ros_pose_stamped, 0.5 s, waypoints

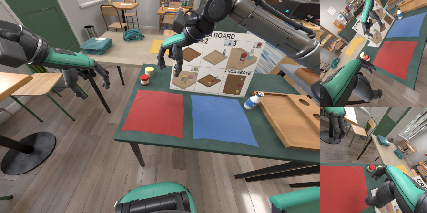R 526 -110 199, -1 -1 -100, 83 56 -1, 57, tips 15 11 124, 24 83 126, 6 83 125, -10 40 66, -22 40 60. L 458 148 184, 0 1 -100, -65 76 0, 58, tips 15 -11 124, 24 -83 126, 6 -84 125, -10 -40 66, -21 -39 60. Base. Camera 171 -13 421, 62 -12 -77, -15 -99 3
right_pose: {position: {x: 0.5262, y: -0.1100, z: 0.1992}, orientation: {x: -0.468, y: -0.884, z: 0.004, w: 0.002}}
right_gripper: {position: 0.0574}
right_thumb: {thumb_x: 0.0151, thumb_y: 0.0106, thumb_z: 0.1243}
right_index: {index_x: 0.0238, index_y: 0.0831, index_z: 0.1256}
right_middle: {middle_x: 0.0060, middle_y: 0.0830, middle_z: 0.1251}
right_ring: {ring_x: -0.0097, ring_y: 0.0402, ring_z: 0.0660}
right_little: {little_x: -0.0216, little_y: 0.0396, little_z: 0.0599}
left_pose: {position: {x: 0.4584, y: 0.1483, z: 0.1841}, orientation: {x: -0.347, y: 0.938, z: 0.002, w: 0.001}}
left_gripper: {position: 0.0578}
left_thumb: {thumb_x: 0.0152, thumb_y: -0.0106, thumb_z: 0.1243}
left_index: {index_x: 0.0238, index_y: -0.0831, index_z: 0.1255}
left_middle: {middle_x: 0.0059, middle_y: -0.0837, middle_z: 0.1253}
left_ring: {ring_x: -0.0099, ring_y: -0.0402, ring_z: 0.0662}
left_little: {little_x: -0.0213, little_y: -0.0392, little_z: 0.0597}
base: {forward: 0.0000, left: 0.0000, turn_left: 0.000}

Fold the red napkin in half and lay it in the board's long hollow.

right_pose: {position: {x: 0.5674, y: -0.0956, z: 0.1348}, orientation: {x: -0.290, y: -0.957, z: 0.001, w: 0.000}}
right_gripper: {position: 0.0576}
right_thumb: {thumb_x: 0.0152, thumb_y: 0.0104, thumb_z: 0.1243}
right_index: {index_x: 0.0239, index_y: 0.0833, index_z: 0.1256}
right_ring: {ring_x: -0.0098, ring_y: 0.0402, ring_z: 0.0654}
right_little: {little_x: -0.0215, little_y: 0.0396, little_z: 0.0599}
left_pose: {position: {x: 0.4212, y: 0.0349, z: 0.1252}, orientation: {x: -0.070, y: 0.998, z: 0.003, w: 0.000}}
left_gripper: {position: 0.0579}
left_thumb: {thumb_x: 0.0153, thumb_y: -0.0104, thumb_z: 0.1243}
left_index: {index_x: 0.0238, index_y: -0.0833, index_z: 0.1256}
left_middle: {middle_x: 0.0058, middle_y: -0.0839, middle_z: 0.1253}
left_ring: {ring_x: -0.0107, ring_y: -0.0403, ring_z: 0.0662}
left_little: {little_x: -0.0206, little_y: -0.0392, little_z: 0.0594}
base: {forward: 0.0001, left: 0.0001, turn_left: 0.000}
